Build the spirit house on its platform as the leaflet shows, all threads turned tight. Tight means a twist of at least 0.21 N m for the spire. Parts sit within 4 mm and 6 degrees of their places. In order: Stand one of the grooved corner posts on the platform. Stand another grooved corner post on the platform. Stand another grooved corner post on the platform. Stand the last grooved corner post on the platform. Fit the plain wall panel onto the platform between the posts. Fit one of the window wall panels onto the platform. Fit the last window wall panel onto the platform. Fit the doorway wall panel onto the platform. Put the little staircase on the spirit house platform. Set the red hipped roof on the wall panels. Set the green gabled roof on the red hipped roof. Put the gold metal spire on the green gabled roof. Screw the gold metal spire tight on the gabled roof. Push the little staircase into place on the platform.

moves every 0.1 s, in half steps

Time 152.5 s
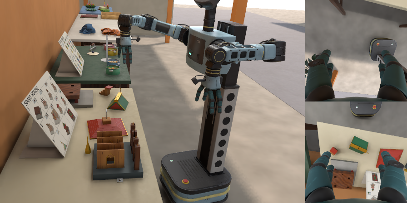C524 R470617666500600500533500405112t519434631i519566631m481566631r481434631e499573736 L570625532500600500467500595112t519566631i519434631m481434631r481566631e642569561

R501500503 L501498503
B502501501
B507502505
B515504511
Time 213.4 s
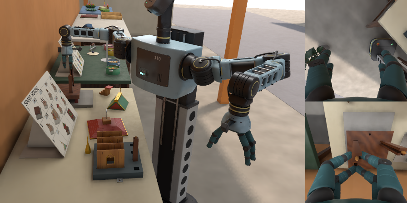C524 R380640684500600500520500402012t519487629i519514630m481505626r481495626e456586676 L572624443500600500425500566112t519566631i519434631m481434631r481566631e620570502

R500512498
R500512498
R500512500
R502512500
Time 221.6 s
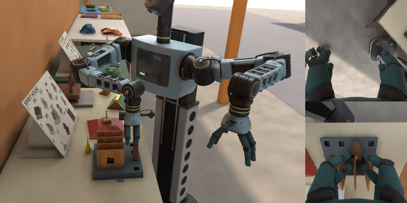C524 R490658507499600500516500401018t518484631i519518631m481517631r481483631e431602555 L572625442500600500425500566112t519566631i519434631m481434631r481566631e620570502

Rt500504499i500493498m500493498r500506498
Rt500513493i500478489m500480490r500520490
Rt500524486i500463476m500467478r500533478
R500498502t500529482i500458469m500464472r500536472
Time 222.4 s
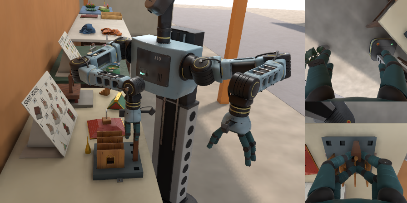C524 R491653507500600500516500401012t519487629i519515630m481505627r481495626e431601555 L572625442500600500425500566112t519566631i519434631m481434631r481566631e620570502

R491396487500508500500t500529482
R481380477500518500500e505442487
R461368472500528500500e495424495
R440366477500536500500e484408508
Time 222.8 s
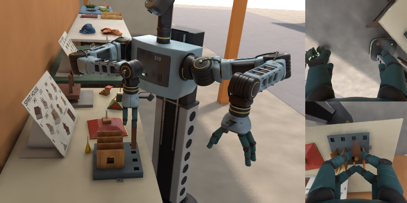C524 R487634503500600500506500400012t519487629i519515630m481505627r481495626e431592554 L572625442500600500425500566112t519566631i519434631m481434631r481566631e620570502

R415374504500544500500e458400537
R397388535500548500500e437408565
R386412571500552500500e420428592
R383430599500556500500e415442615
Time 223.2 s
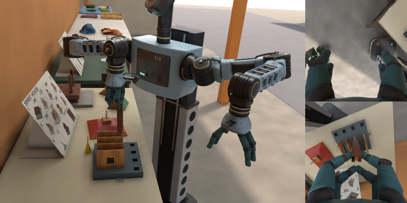C524 R471617508500600499480499402012t519487629i519515630m481505627r481495626e422578562 L572625442500600500425500566112t519566631i519434631m481434631r481566631e620570502

R385448620502560500500t499529483i500456466e417458632
R388462631502562500500e424476644
R392472641502566500500e433492657
R397480644502568500500e446504664
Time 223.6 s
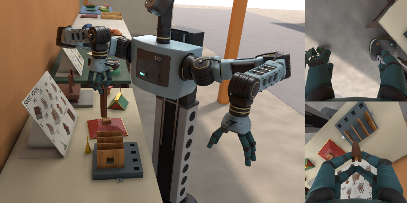C524 R454611528500600499449499414012t518487629i519515630m481505627r481495626e409573584 L572625442500600500425500566112t519566631i519434631m481434631r481566631e620570502

R400484649502570500500e462510674
R404490652504572499500
R406492652504572499500
R408494653504574499500
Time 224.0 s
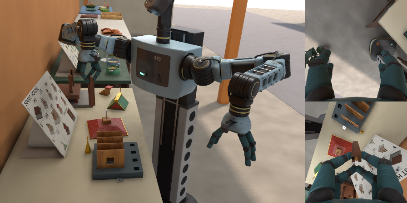C524 R438609551500600499420499440012t518487629i519515630m481505627r481495626e404575613 L572625442500600500425500566112t519566631i519434631m481434631r481566631e620570502

R409498655504574501500
R409500655504576501500
R411502655504576501500
R413504656504578501500
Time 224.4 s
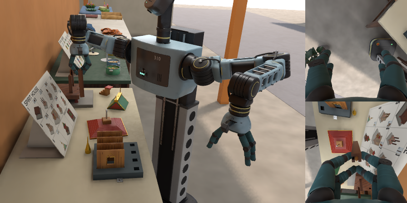C524 R423608575500600499403500476012t518487629i519515630m481505627r481495626e412582642 L572625443500600500425500566112t519566631i519434631m481434631r481566631e620570502

R415506656504576501500
R415506656502576500500
R417508657502576500500e621514603 Le500500500
R416510659504576501500e627488588
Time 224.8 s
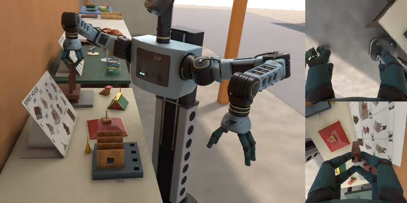C524 R410609599501600498402501518012t518487629i519515630m481505627r481495626e429587663 L572625443500600500425500566112t519566631i519434631m481434631r481566631e620570502

R416510659504574501500e627454572
R414510658504574501500e617426551
R414510658504572501500e601418533
R414510658505570503500e576434518
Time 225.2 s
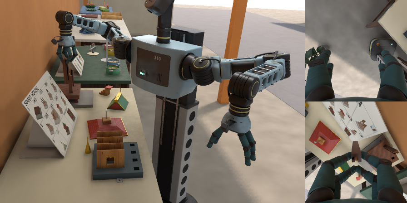C524 R396611623502600498416503555012t518487629i519515630m481505627r481495626e448579673 L572624443500600500425500566112t519566631i519434631m481434631r481566631e620570502

R413514658505568503500
R413518658505566503500
R411522655503564503500
R413526656503560503500
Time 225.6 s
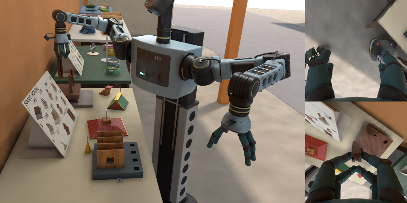C524 R382614647501600498441502581012t518487629i519515630m481505627r481495626e453574673 L572624443500600500425500566112t519566631i519434631m481434631r481566631e620570502

R412532654503558503500
R412540650504554501500t501528484i500456465
R412556641504550501500
R418570628506546501500
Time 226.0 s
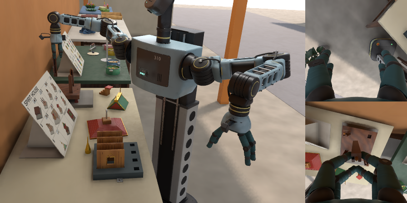C524 R368620670501600497467503594012t519487629i519515630m481505627r481495626e445574671 L572624443500600500425500566112t519566631i519434631m481434631r481566631e620570502

R432586603506536501500
R450594572506528501500
R469586544
R484570523505508503500
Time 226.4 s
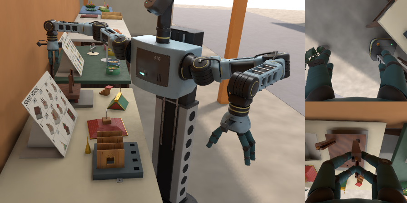C524 R360634681501600498481502598012t519487629i519515630m481505627r481495626e435579666 L572624443500600500425500566112t519566631i519434631m481434631r481566631e620570502

R494544509
hold
hold
R501500502
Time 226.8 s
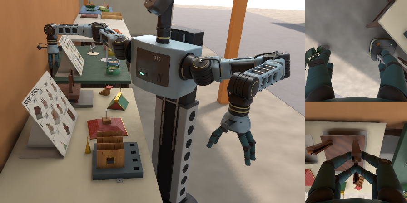C524 R360638682500600500482500598012t519487629i519515630m481505627r481495626e434580666 L572624443500600500425500566112t519566631i519434631m481434631r481566631e620570502

hold
hold
R503504505500502500500
R505510505500504500500
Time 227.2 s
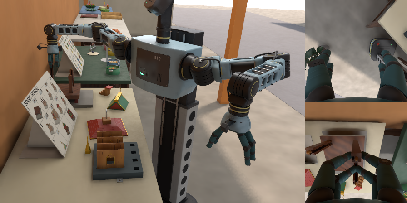C524 R360639682500600500482500598012t519487629i519515630m481505627r481495626e434580666 L572624443500600500425500566112t519566631i519434631m481434631r481566631e620570502

R505514505
R503514503
R501512502
R502510500
